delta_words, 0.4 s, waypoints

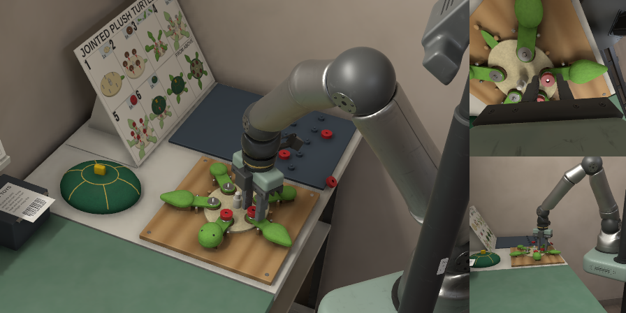R 107 1068 1220, 0 100 0, 60 0 -80, 33. Base. Camera 1104, 4 61 79, 100 -6 0

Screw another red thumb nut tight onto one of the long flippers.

R right 0 ccw 51
